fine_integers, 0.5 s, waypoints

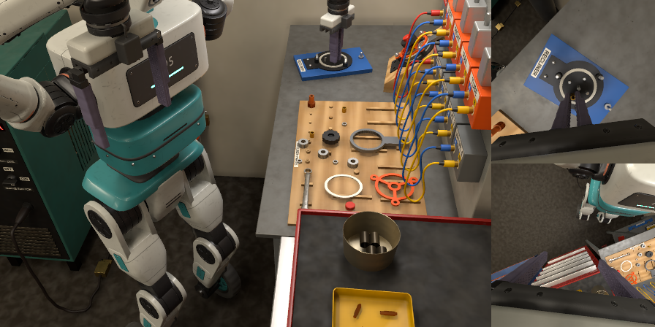R 330 -230 450, 0 0 -100, 0 100 0, 128. L 154 714 47, 0 0 -100, 3 100 0, 12. Base. Camera 944 -629 954, -51 55 -66, 77 63 -7
32985,-23013,45009,6,-31408,12,12800,15402,71362,4716,-530,-31406,-3,1159,0,0,0

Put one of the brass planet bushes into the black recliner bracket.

32990,-23012,45008,5,-31411,8,12800,15423,71380,4096,-531,-31417,-13,15,1,1,1
